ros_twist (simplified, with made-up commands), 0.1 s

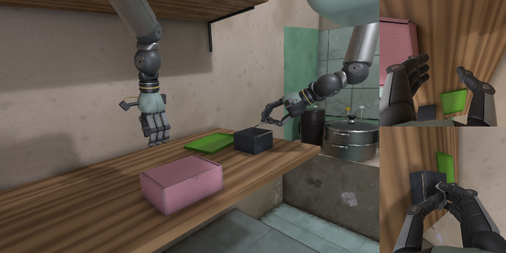R 382 -417 133, 84 16 -51, 53 -8 85, 0, tips 0 -5 143, 23 2 145, 0 9 146, -23 2 145. L 595 -19 149, 16 -3 -99, 96 -23 17, 56, tips 0 38 145, 23 -36 146, 0 -36 147, -23 -36 146. Base. Camera 31 426 332, 65 -73 -22, -76 -65 -9

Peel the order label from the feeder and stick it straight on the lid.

right_twist: {linear: {x: 0.025, y: 0.078, z: 0.078}, angular: {x: 0.15, y: 0.15, z: -0.08}}
right_gripper: {position: 0.000}
right_thumb: {thumb_x: 0.000, thumb_y: 0.000, thumb_z: 0.000}
right_index: {index_x: 0.000, index_y: 0.000, index_z: 0.000}
right_middle: {middle_x: 0.000, middle_y: 0.000, middle_z: 0.000}
right_ring: {ring_x: 0.000, ring_y: 0.000, ring_z: 0.000}
left_twist: {linear: {x: 0.000, y: 0.000, z: 0.000}, angular: {x: 0.00, y: 0.00, z: 0.00}}
left_gripper: {position: 0.056}
left_thumb: {thumb_x: 0.000, thumb_y: 0.000, thumb_z: 0.000}
left_index: {index_x: 0.000, index_y: 0.000, index_z: 0.000}
left_middle: {middle_x: 0.000, middle_y: 0.000, middle_z: 0.000}
left_ring: {ring_x: 0.000, ring_y: 0.000, ring_z: 0.000}
cmd_vel: {linear: {x: 0.000, y: 0.000}, angular: {z: 0.00}}
